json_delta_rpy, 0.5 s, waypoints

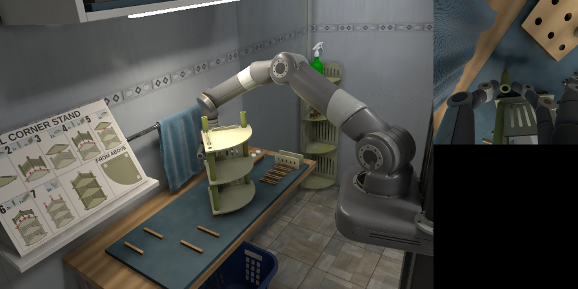R 700 -249 100, -3 8 -100, -94 -35 0, 24, tips 0 -26 175, 30 124 158, 0 22 177, -30 120 161. Base. Camera 100 949 802, 40 -82 -42, -91 -40 -9

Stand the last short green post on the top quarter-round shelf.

{"arm": {"position": {"x": 0.0, "y": 0.0, "z": -2.0}, "rotation": {"roll": -0.1, "pitch": -0.2, "yaw": 0.7}, "grip": 0.10, "thumb": {"thumb_x": 0.0, "thumb_y": 6.1, "thumb_z": 0.3}, "index": {"index_x": 0.0, "index_y": 0.9, "index_z": -1.1}, "middle": {"middle_x": 0.0, "middle_y": -4.9, "middle_z": 0.3}, "ring": {"ring_x": 0.0, "ring_y": 4.3, "ring_z": -4.1}}}
